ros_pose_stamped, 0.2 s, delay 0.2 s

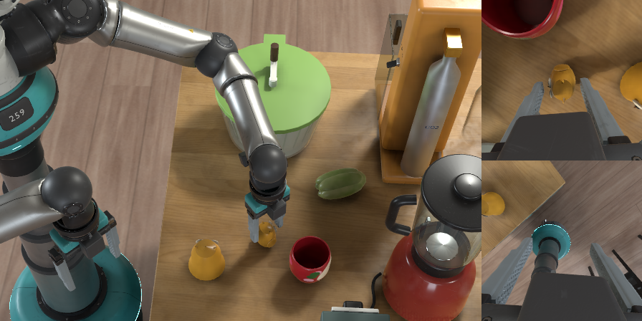R 397 -68 282, 0 0 -100, 0 -100 0, 80. L 442 293 49, 2 1 -100, -13 -99 -1, 50. Camera 995 -283 1418, -43 39 -82, 67 74 0
right_pose: {position: {x: 0.3971, y: -0.0679, z: 0.2824}, orientation: {x: -1.000, y: 0.000, z: 0.000, w: 0.000}}
right_gripper: {position: 0.0800}
left_pose: {position: {x: 0.4417, y: 0.2927, z: 0.0485}, orientation: {x: -0.998, y: 0.063, z: -0.009, w: 0.004}}
left_gripper: {position: 0.0503}

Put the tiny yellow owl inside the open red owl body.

left_pose: {position: {x: 0.4417, y: 0.2929, z: 0.0494}, orientation: {x: -0.998, y: 0.063, z: -0.008, w: 0.003}}
left_gripper: {position: 0.0458}
